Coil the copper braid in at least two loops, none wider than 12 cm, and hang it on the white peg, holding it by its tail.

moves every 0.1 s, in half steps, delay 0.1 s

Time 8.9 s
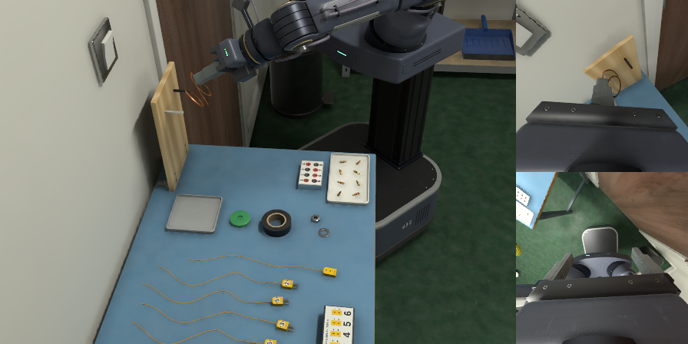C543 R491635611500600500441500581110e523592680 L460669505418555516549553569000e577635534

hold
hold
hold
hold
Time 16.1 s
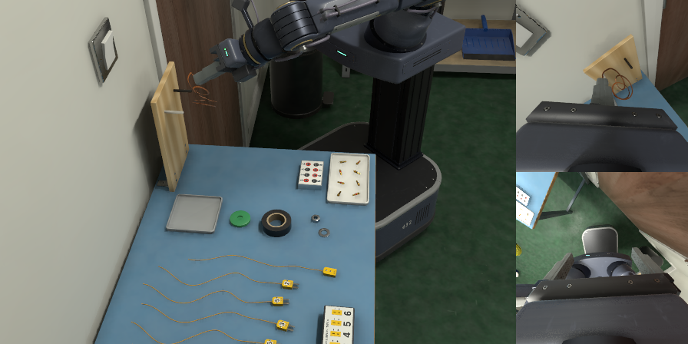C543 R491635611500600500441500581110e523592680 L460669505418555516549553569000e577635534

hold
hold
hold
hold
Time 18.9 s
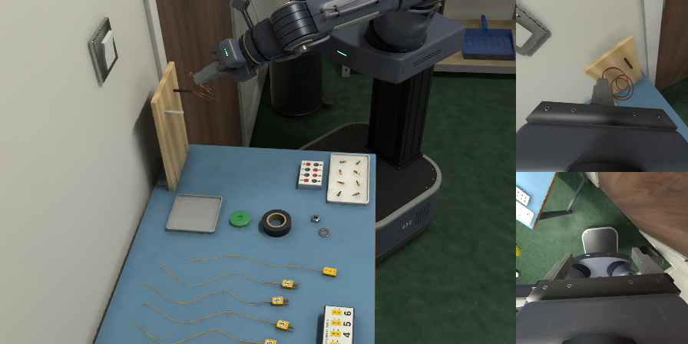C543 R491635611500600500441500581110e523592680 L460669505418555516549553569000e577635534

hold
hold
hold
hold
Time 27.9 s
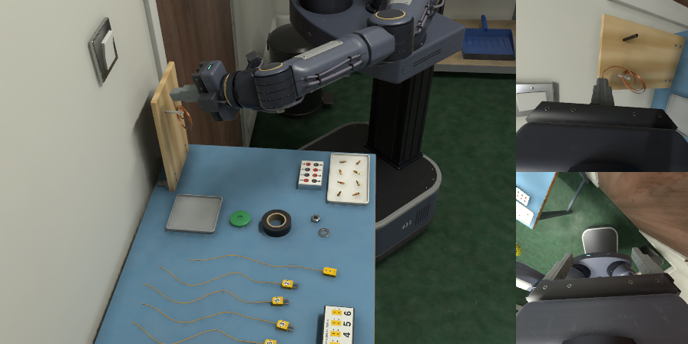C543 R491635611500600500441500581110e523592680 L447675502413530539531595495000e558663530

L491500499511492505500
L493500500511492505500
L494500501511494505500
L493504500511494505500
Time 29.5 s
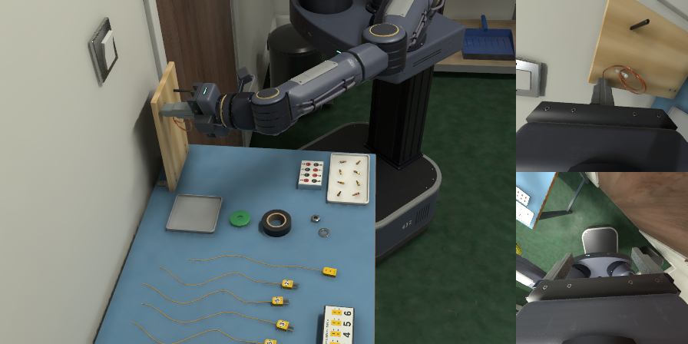C543 R491635611500600500441500581110e523592680 L442681499408518534525595516000e557671530

hold
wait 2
L501498503504496505500
L501498503508494510500
L503496502512494512500
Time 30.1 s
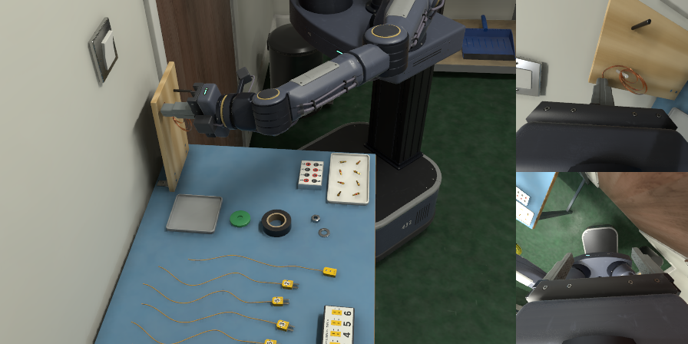C543 R491635611500600500441500581110e523592680 L442681499407516532522596519000e558672529

L502494501513494513500e514530492
L501496503513494513500
L501496503512494515500
L502492501512494515500
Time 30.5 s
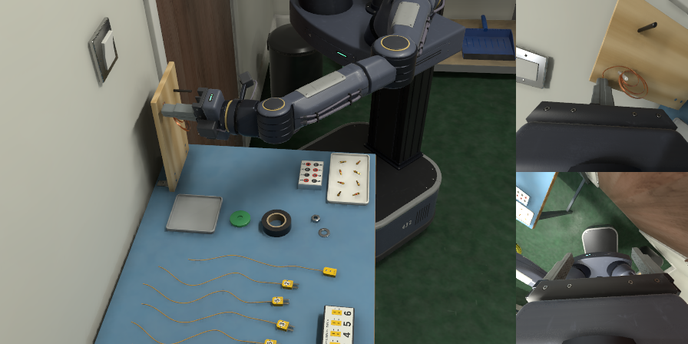C543 R491635611500600500441500581110e523593680 L442681499404504529513595528000e562677527

L502496501513494513500
L501496503513492513500
L502496501512492515500
L501496503514494516500
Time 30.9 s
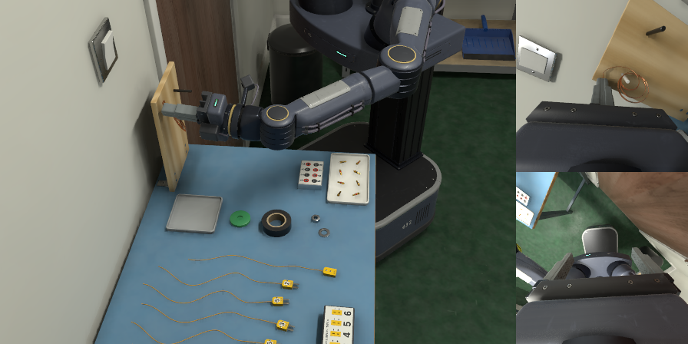C543 R491634611500600500441500581110e523593680 L442680498403490523500592539000e566685527

L500496500514494516500
L501496503513494513500
L502496501513492513500
L503494499512492515500
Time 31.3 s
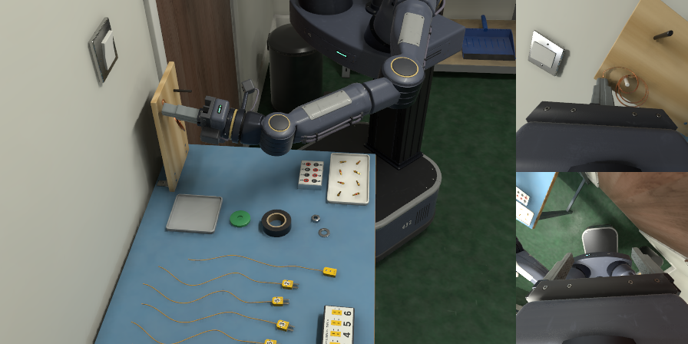C543 R491635611500600500441500581110e523593680 L442680498404480518490588547000e566690527

L502496501512494515500e496544514
L501496503510496511500
L502496501507496507500
Le496520507
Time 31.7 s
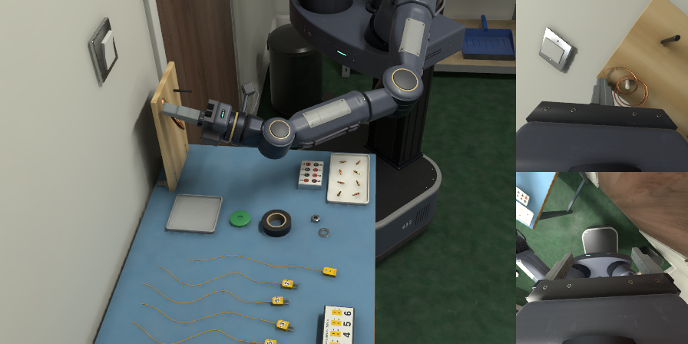C543 R491635611500600500441500581110e523592680 L442679498405470511480582553000e567699529

hold
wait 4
L501498503500500500512
hold
hold
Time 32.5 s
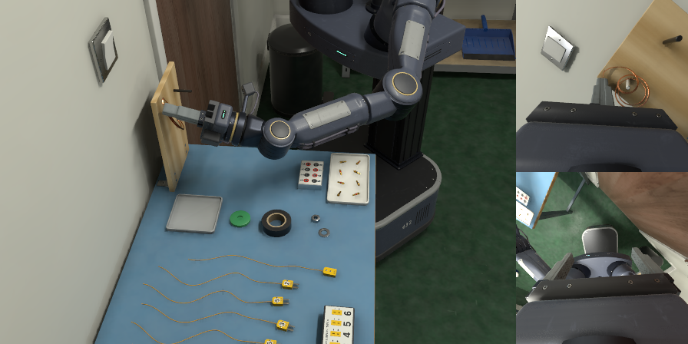C543 R491634611500600500441500581110e523592680 L443679498405469511479582554000e566701530

hold
L504498500
L516496493
L531492484500500500512e518506497
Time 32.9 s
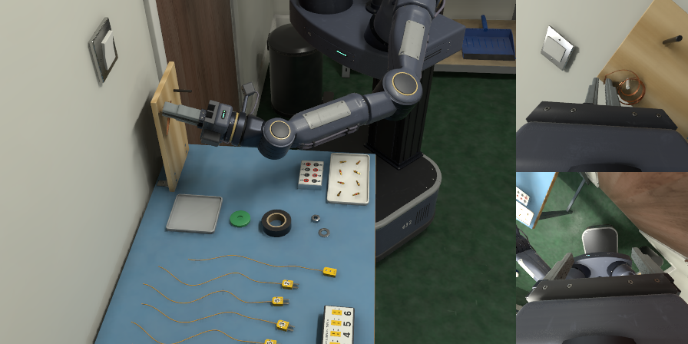C543 R491635611500600500441500581110e523592680 L443679497405469511479582554012e567701530

L551490475
L564490469500500500511
L565488470
L557488476499500502505
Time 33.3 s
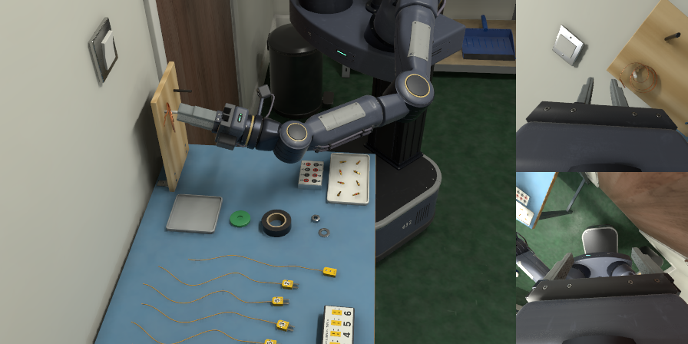C543 R491635611500600500441500581110e523592681 L452678492405469510479582554036e574701528

L544492482
L528494489
L515494495
hold
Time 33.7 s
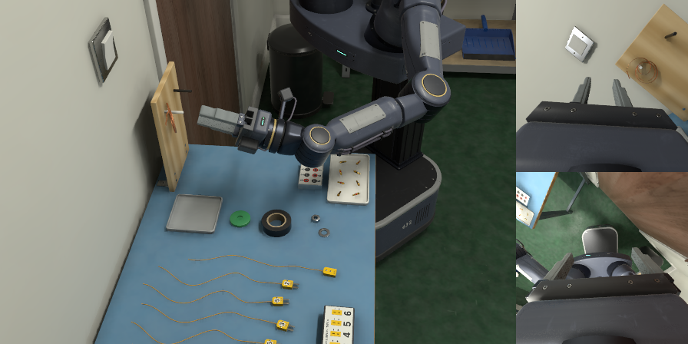C543 R491634611500600500441500581110e523592680 L462677487406469510479582554041e581701527

hold
hold
hold
hold
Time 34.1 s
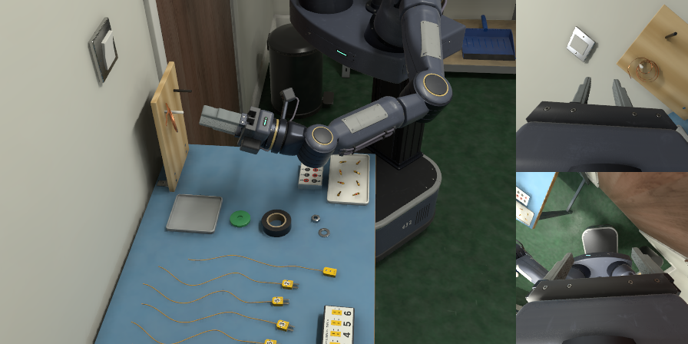C543 R491635611500600500441500581110e523592680 L463676487406469510479582554041e582701526

hold
hold
hold
hold
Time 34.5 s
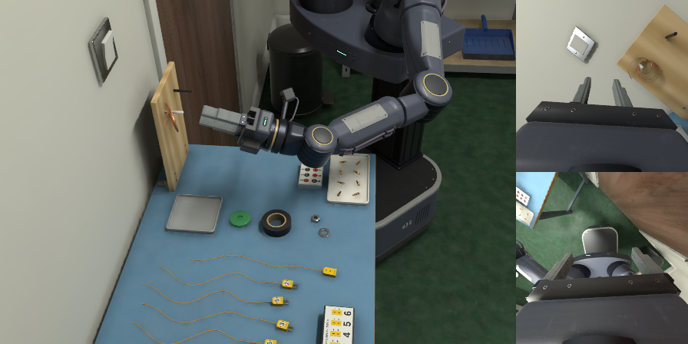C543 R491635611500600500441500581110e523592680 L463676487406469510479582554041e582701526

hold
hold
hold
hold
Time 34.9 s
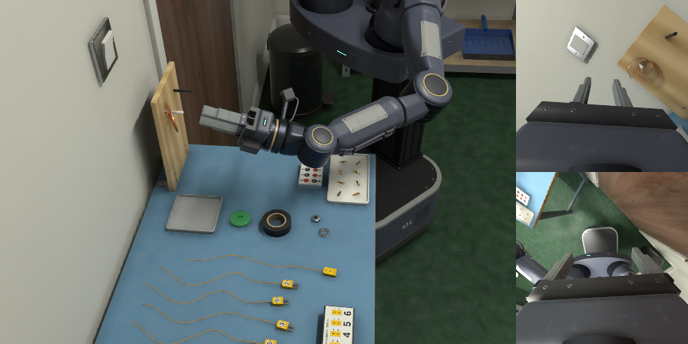C543 R491634611500600500441500581110e523592680 L463676487406469510479582554041e582701526

hold
hold
hold
hold
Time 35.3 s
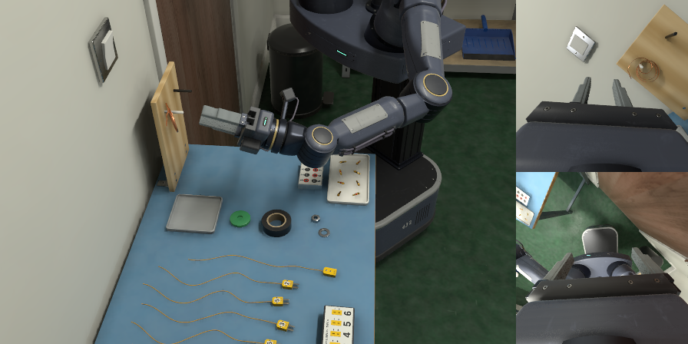C543 R491634611500600500441500581110e523592680 L463676487406469510479582554041e582701526

done
